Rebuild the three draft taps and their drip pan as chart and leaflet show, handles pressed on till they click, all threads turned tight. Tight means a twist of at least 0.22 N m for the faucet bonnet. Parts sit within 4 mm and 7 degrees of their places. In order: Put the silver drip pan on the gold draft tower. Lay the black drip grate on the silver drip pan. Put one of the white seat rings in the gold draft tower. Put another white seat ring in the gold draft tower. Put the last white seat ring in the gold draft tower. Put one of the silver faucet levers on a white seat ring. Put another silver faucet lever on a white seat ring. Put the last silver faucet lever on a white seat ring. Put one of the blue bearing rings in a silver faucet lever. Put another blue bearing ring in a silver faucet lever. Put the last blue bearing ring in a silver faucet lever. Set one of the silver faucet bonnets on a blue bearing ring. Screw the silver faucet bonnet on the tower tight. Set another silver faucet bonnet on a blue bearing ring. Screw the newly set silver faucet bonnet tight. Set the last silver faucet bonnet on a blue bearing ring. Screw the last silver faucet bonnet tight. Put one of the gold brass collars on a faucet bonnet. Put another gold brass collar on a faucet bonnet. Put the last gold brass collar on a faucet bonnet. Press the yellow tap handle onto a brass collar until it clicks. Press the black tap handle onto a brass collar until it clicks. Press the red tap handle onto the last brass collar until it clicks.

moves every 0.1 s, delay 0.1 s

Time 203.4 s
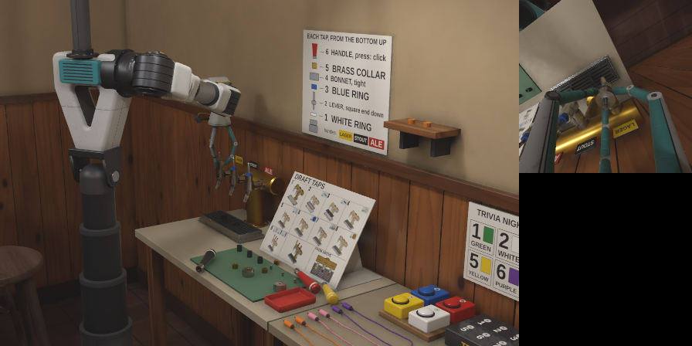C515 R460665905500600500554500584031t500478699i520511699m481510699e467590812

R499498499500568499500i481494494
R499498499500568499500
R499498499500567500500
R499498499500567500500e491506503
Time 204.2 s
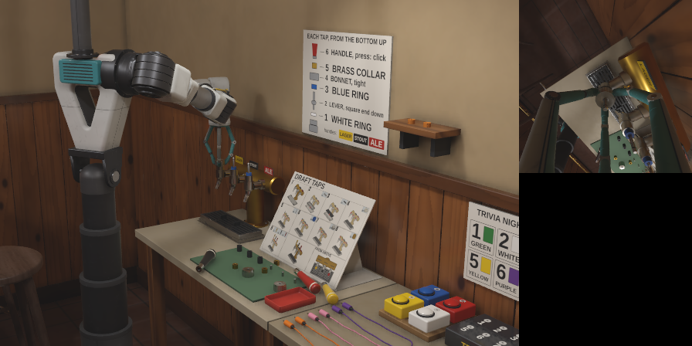C515 R460665905499600500582500443031t500478699i518512699m480510700e462595812

R499498499500515500500m500501500
Rt500498500i501501500m499501500
Rt500498500i502501500m499500499
Rt500498500i503502500m498501499
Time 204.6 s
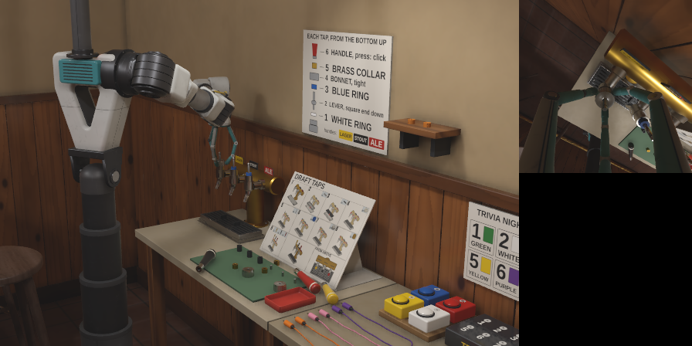C515 R460665905500600500561500421035t500475699i520512699m478511700e461597813

Rt500495500i505503500m495503499
Rt500496500m496503500
Rm498502500
hold
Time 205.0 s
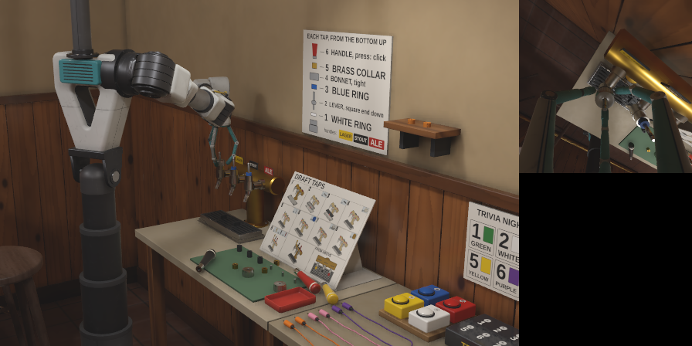C515 R460665905500600500561500421045t500471699i524515699m474514699e461597813

hold
Rm500501500
Ri501500500
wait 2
R499499499500478500500e503493501
R499499499500455500500
R499498499500439500500
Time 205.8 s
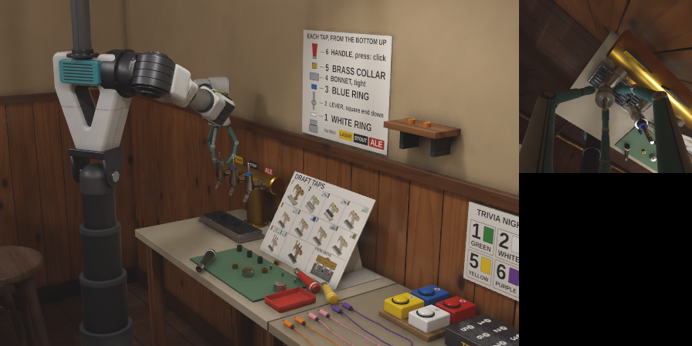C515 R460665905500600499571500430047t500470699i526515699m474515699e461596813

R498498499500434500500
R498499499500433500500e506489501
R499498499501433500500
R499498499500433501500
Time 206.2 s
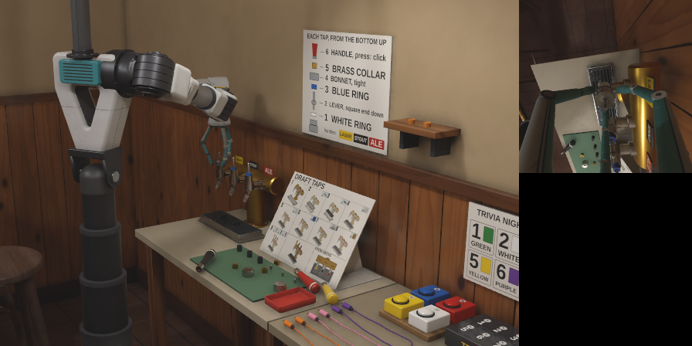C515 R460665905500600499600500499047t500470699i526515699m474515699e463593813

R498499498500433501500
R498498499500432500500
R499499499500432500500e502490502
R499499499500432500500
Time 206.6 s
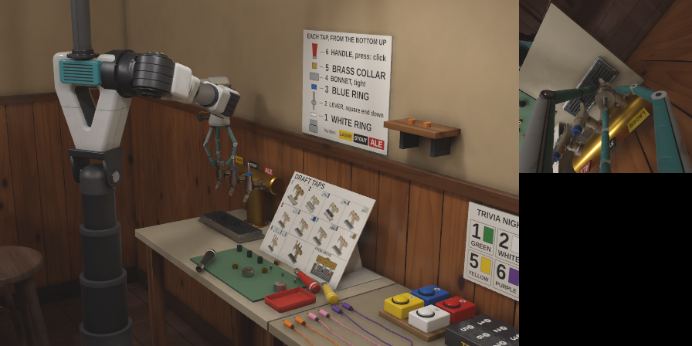C515 R460665905500600500570500572047t500470699i526515699m474515699e466591813

R499499499500433500500
R498498499500433500500
R498498499500433500500e502491502
R498499499500432500500
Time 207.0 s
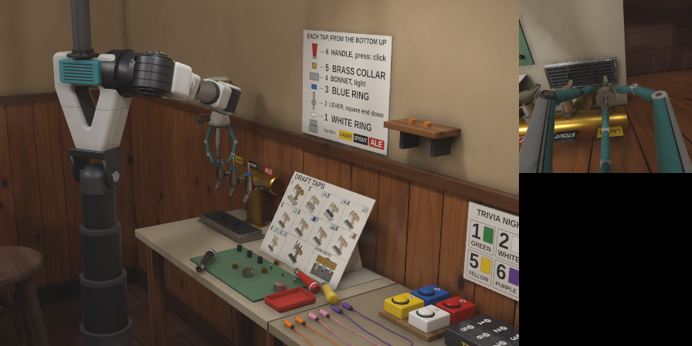C515 R460665905500600500497500600047t500470699i526515699m474515699e467588813

R499499499500432500500
R499498499500432501500
R498498499500433500500
R498498499500433500500e499492503
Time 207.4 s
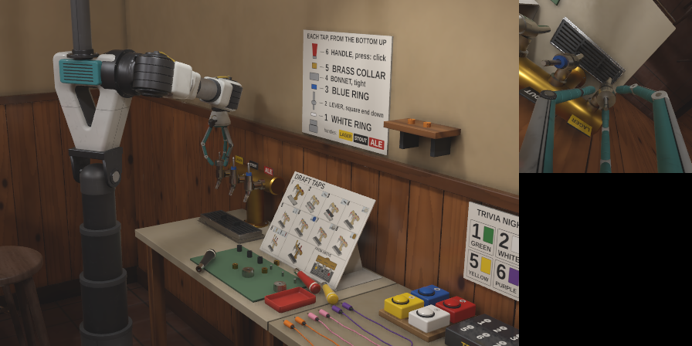C515 R460665905500600500426500567047t500470699i526515699m474515699e468586813

R498499499500433500500
R499499499500432500500
R499499499500432500500
R499499499500432500500
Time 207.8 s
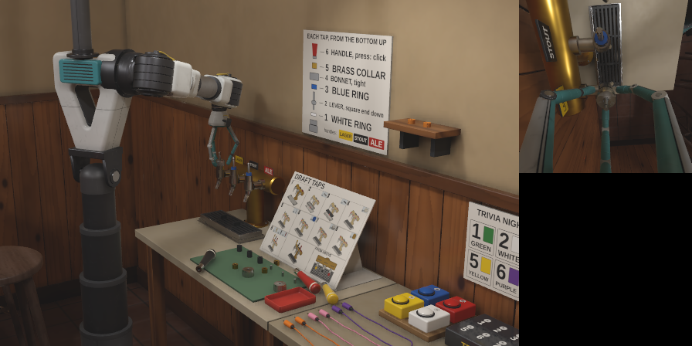C515 R460665905500600500400500494047t500470699i526515699m474515699e469583813

R499498499500433500500e499493502
R498498499500433500500
R498498499500432500500t500502500i499499500m502499500
R498498499501432500500t500504500i497498500m504498500
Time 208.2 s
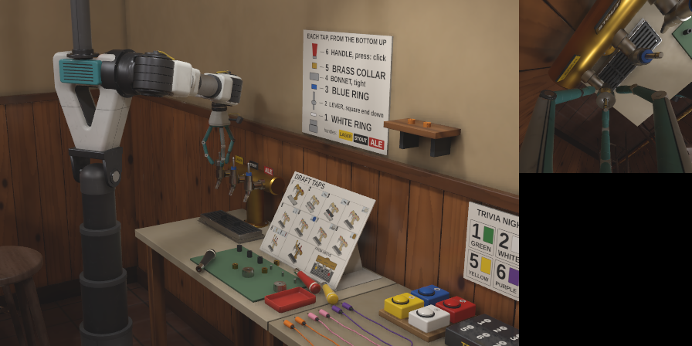C515 R460665905500600499435499424047t500470699i526515699m474515699e469581814

R499499499501436500500
R499499499500455500500t500504500i497498500m504498500
R499499499500476500500t500504500i497498500m503498500
Rt500504500i497498500m499500500
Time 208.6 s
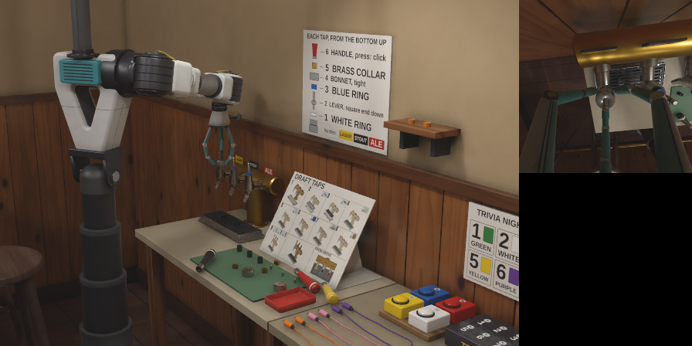C515 R460665905500600500496500400038t500475699i523513699m478513699e470581813

Rt500504500i497498500
Rt500499500i497498500
Ri497498500
R498499498t500502500i499500500m502499500
Rt500507498i494497498m508496498
Rt500508498i493496498
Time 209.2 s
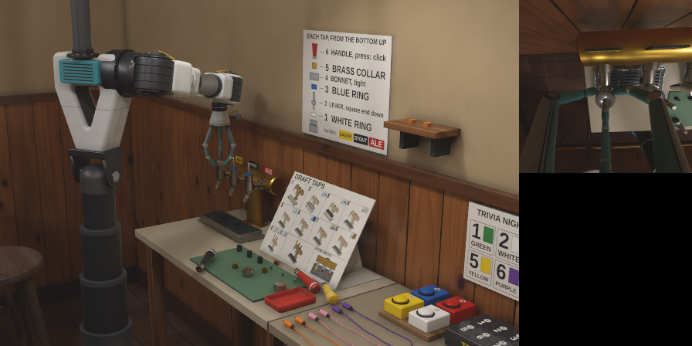C515 R460665905500600500500500400035t500476700i520511699m477513699e470581813

R498499499500512500500t500508498i492496498m508496498e497498502
R498499499500533500500t500508498i490495497m509495498
R498499499500553500500t500510497i488494496m510493497
R498499499500563500500i487494496m510492497
